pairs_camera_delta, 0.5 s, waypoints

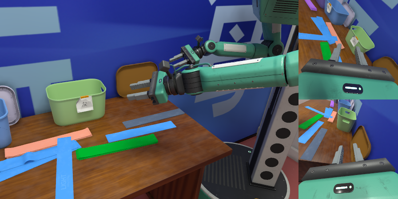R 122 -183 1200, -89 41 -21, -46 -79 41, 29. L -56 -26 802, -93 15 34, 13 -72 68, 40. Camera 593, 5 -88 -48

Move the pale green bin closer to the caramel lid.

R: position x=-64 y=+39 z=-35 rotation rx=+29.0 ry=-15.2 rz=+4.3 | L: position x=-139 y=-2 z=+64 rotation rx=-5.8 ry=-7.5 rz=-19.6
